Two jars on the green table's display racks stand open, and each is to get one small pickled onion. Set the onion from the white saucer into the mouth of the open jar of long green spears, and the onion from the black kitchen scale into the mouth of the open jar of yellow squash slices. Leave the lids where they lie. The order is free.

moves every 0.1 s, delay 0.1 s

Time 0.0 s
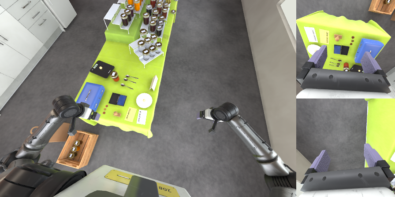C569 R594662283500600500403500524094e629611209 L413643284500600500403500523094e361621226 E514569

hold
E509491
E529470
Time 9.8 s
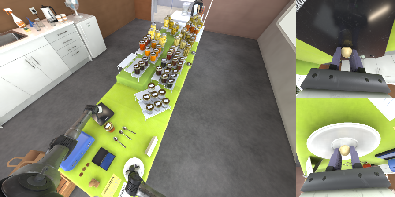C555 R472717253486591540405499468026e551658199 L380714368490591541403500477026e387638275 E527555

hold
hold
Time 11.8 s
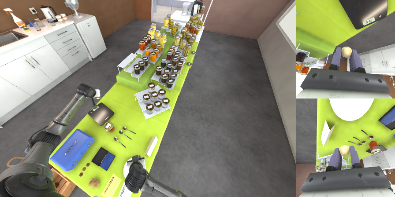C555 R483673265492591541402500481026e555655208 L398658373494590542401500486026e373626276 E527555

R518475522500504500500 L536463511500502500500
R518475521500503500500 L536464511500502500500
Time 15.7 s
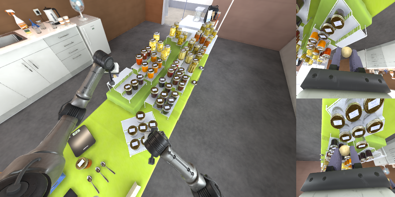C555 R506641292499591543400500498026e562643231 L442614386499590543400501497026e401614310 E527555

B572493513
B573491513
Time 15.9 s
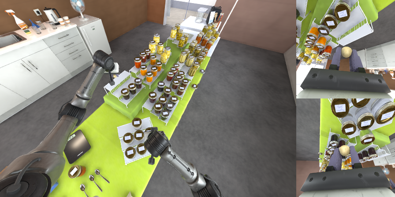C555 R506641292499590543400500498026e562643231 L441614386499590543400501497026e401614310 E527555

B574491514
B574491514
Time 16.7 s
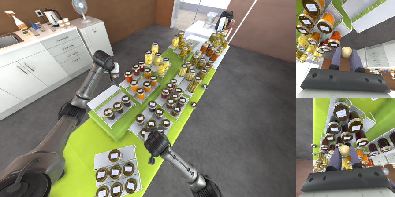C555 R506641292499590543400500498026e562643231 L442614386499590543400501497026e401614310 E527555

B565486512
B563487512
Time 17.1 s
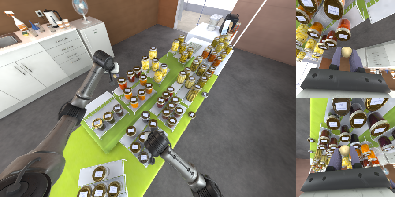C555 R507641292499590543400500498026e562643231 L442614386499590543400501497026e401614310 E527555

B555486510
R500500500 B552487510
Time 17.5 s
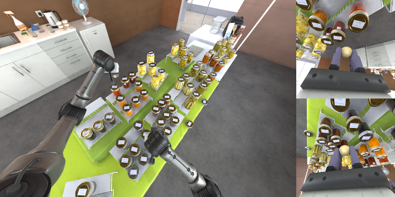C555 R507641292499590543400500498026e562643231 L442614386499590543400501497026e401614310 E527555

B541489508
B537490507
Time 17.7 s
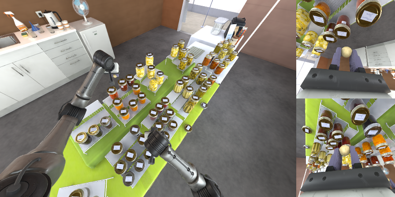C555 R506641293499591543400500498026e562643231 L441614386499590543400501497026e401614310 E527555

B533490506
B529491506
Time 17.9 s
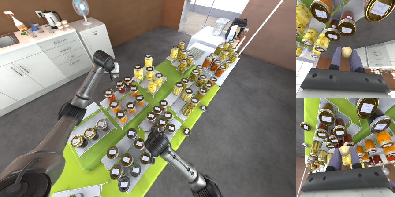C555 R506641293499590543400500498026e562643231 L441613387499590543400500497026e401614309 E527555

B525493505
B520494504
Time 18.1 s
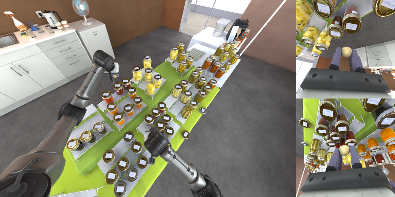C555 R507641293499591543400500498026e562643231 L442614386499590543400501497026e401614310 E527555

B516495503
B512496502
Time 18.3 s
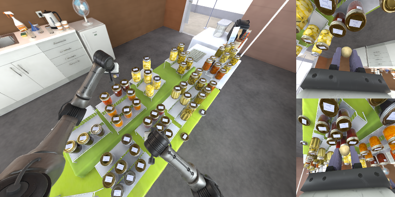C555 R506641293499590543400500498026e562643231 L441613387499590543400500497026e401614309 E527555

B507497501
hold
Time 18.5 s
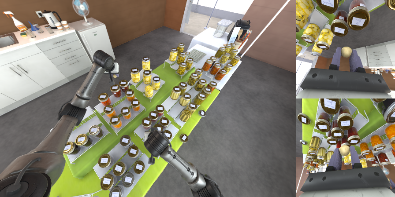C555 R506641293499590543400500498026e562643231 L441614386499590543400500497026e401614310 E527555

hold
hold
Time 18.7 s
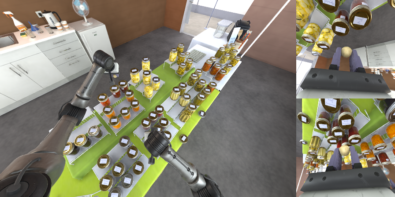C555 R507641293499591543400500498026e562643231 L442614386499590543400501497026e401614310 E527555

hold
hold
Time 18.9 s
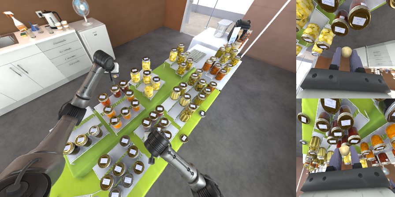C555 R506641292499591543400500498026e562643231 L441614386499590543400500497026e401614310 E527555

R508501506 L509502502
R516503512 L519505504
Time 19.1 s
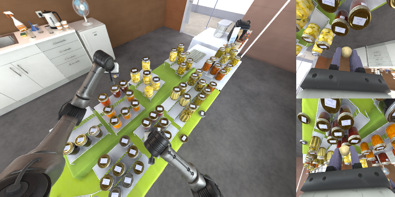C555 R506641292499591543400500498026e562643231 L441614386499590543400501497026e401614310 E527555

R526504519 L527507506
R532504524500501500500 L530507506500501500500
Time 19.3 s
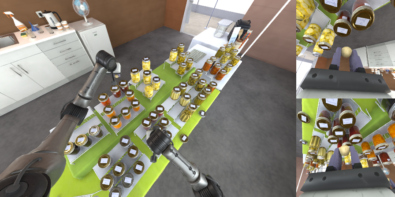C555 R510642295499591542400500498026e564642231 L445615387499590543400500497026e404614311 E527555

R536505528 L530507506
R538506529 L530507507
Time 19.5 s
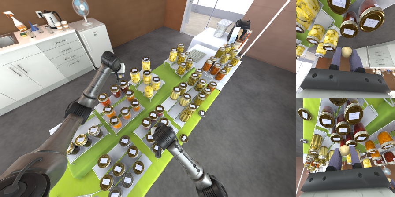C555 R517643300499591542400500498026e568641231 L452616389499591543400500498026e409614312 E527555

R540506529 L530507507
R539505529 L531508506
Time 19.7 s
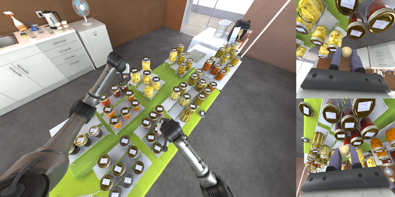C555 R525644307500591542400500499026e572639231 L458618390499591542400500498026e414614314 E527555

R539505530 L530508506
R539506530 L530507507500501500500
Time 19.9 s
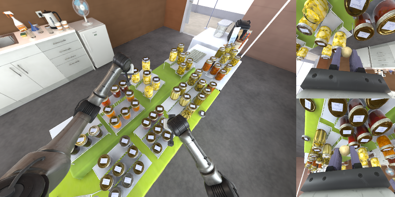C555 R534645313499591542400500498026e576636232 L465620392499591542400500498026e420614315 E527555

R539506530501501500500 L530507507
R539506529 L530508506
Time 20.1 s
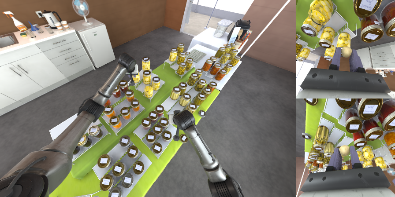C555 R542647320499591542400500498026e579634233 L472621393500591542400500499026e425614316 E527555

R539505529 L530509506
R539506529 L530509506
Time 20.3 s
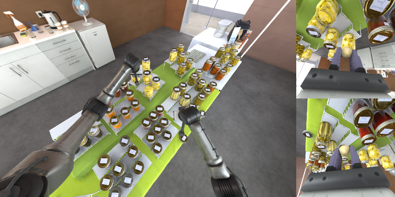C555 R551648326500591543400500499026e581631235 L478623394500591542400500499026e431613317 E527555

R539506530500501500500 L529510506
R538508529 L528512506500501500500
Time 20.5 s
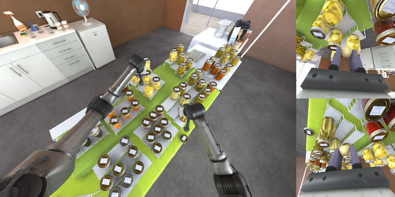C555 R560649333500591542400500499026e582628237 L485625396500591542400500499026e437612317 E527555

R536513528 L525517506
R533519526 L523520505
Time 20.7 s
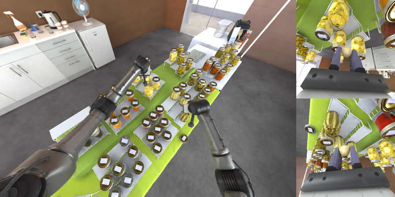C555 R568651339500591542400499500026e583624241 L491628397500591542400500500026e442611317 E527555

R525526520 L518525503
R516530513500501499500 L513526502
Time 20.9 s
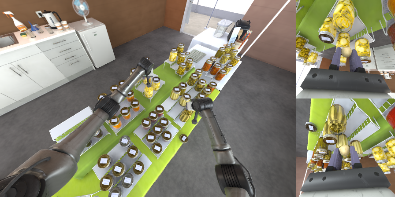C555 R576655345500591542400499500026e582621244 L496632398500591542400500500026e447610317 E527555

R507527506 L506524501500501500500
R501520502 L503518501
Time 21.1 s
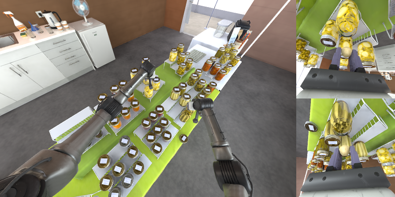C555 R580662348500591542400500501026e580620247 L499638399500591542400500500026e450611316 E527555

R500512500 L500511501
L500505500
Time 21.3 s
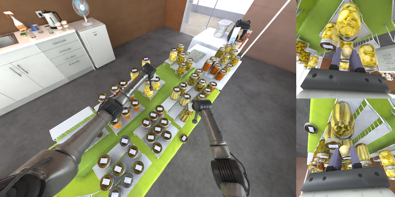C555 R580666349501591542400500501026e578620248 L500642399500591542400500501026e451611316 E527555

R499501500
hold
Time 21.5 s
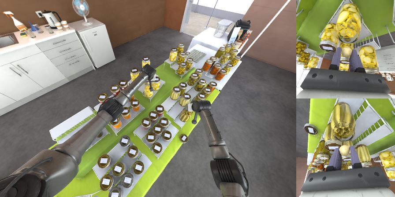C555 R581667349501591542400500501026e578620248 L500644399500591542400500501026e451612315 E527555

hold
hold
R500507501 L500507499
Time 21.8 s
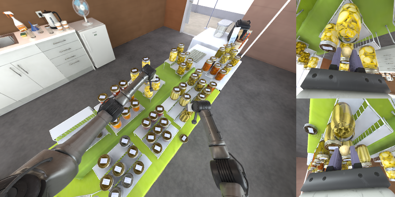C555 R580667349501591542400500501026e578620248 L500644399500591542400500501026e451612315 E527555

R499514501 L500514499
R498519500 L500518499
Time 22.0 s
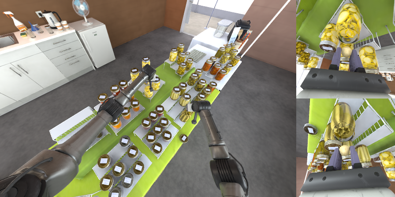C555 R580669349501591542400500501026e577621248 L500645399500591542400500501026e451612315 E527555

R499521500 L500517499
R500518500 L500516499
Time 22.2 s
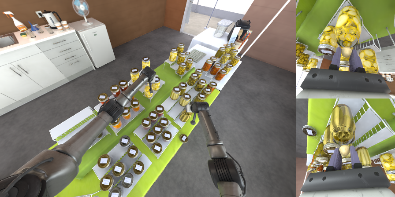C555 R580673349501591542400500501026e576621249 L500649399500591542400500501026e451613314 E527555

R500514500 L500513500
R500510500 L500509500
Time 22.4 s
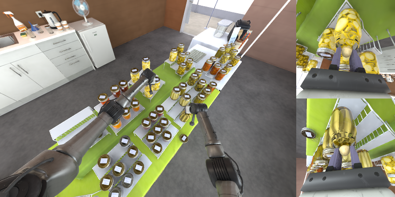C555 R580677349501591542400500501026e574621249 L500652399500591542400500501026e451614314 E527555

R500506500 L500506500
R500503500 L500503500
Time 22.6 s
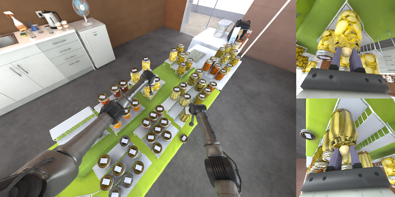C555 R580679349501591542400500501026e573621250 L500654399500591542400500501026e452615313 E527555

R500501500500500501500 L500501500
hold
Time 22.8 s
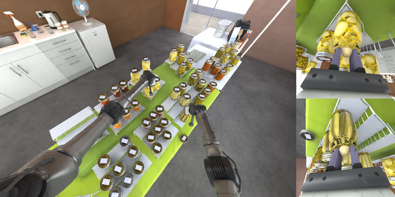C555 R580680349501591542400500501026e573621250 L500655399500591542400500501026e452615313 E527555

hold
R500500500500500500510 L500500500500500500503
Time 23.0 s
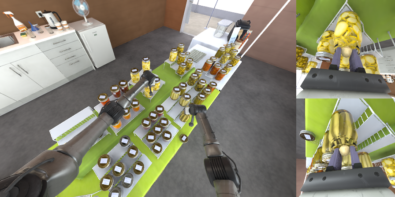C555 R580680349500591542400499501026e572621250 L500655399500591542400500501026e452615313 E527555

R500500500500500500504
hold
hold
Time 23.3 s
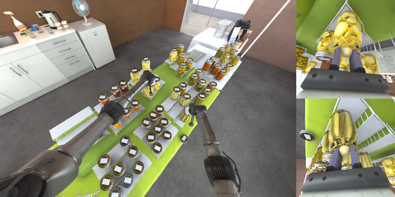C555 R580680349500591542400499501029e572621250 L500655399500591542400500501026e452615313 E527555

hold
R499500500
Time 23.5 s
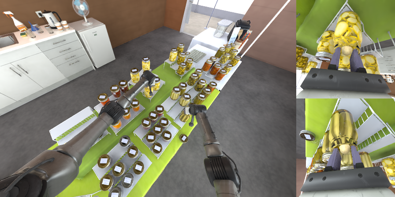C555 R580680349500591542400499501030e572621250 L500655399500591542400500501029e452615313 E527555

hold
hold
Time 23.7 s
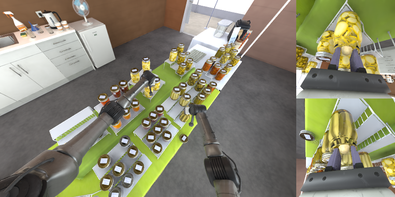C555 R580680349500591542400499501030e572621250 L500655399500591542400500501029e452615313 E527555

R500496500 L500496500
R500491500 L500491500
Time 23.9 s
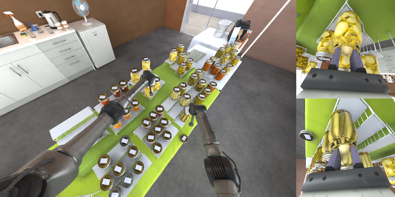C555 R580680349500591542400499501030e572621250 L500655399500591542400500501029e452615313 E527555

R500483501 L499482500
R501475500e513496496 L499475500
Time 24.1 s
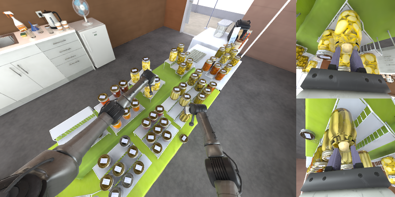C555 R580677349500591542400499501030e573621250 L500653399500591542400500501029e452615313 E527555

R503465498 L498466498
R506459494500500500530 L496459494500500500531e488493507
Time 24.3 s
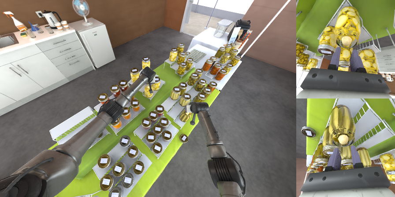C555 R580671349500591542400500501030e576621249 L500646399500591542400500501029e451614314 E527555

R509460491500500500500 L491460491
R510466490 L488465490
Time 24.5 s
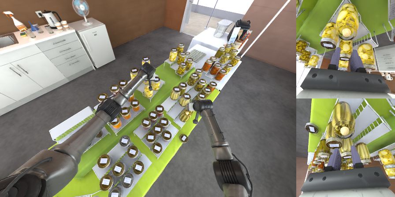C555 R582662347500591542400500501031e580620247 L498637397500590543400500501029e448612315 E527555

R509475491 L490474491
R507483493 L494483494
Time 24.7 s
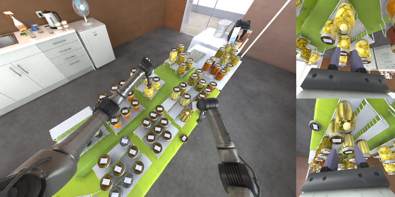C555 R584655345500591542400500501049e584619244 L496630395501590543400500501034e445612316 E527555

R504491496 L497492497
L499497499
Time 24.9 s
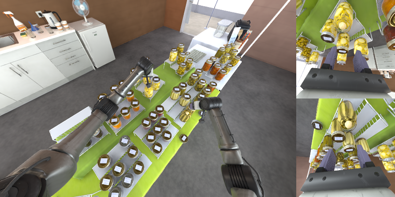C555 R585651344500591542400500501060e587618243 L495627394500591542400500501052e443612317 E527555

hold
hold
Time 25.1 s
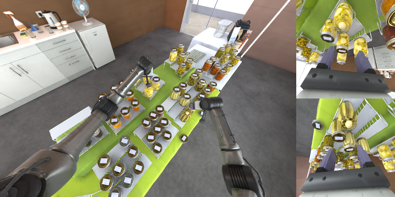C555 R585651344500591542400500501060e587618243 L495626393500591542400500501060e443612317 E527555

hold
hold
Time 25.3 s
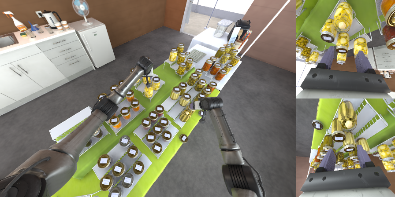C555 R585651344500591542400500501060e587618243 L495626394500591542400500501060e443612317 E527555

hold
hold
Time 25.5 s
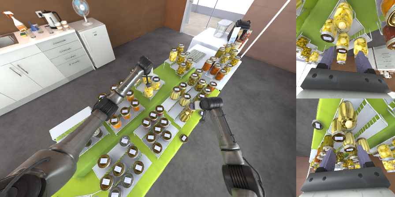C555 R585651344500591542400500501060e587618243 L495626394500591542400500501060e443612317 E527555

hold
hold
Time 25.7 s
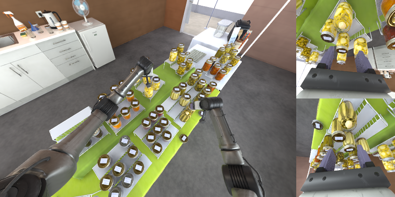C555 R585651344500591542400500501060e587618243 L495626394500591542400500501060e443612317 E527555

done
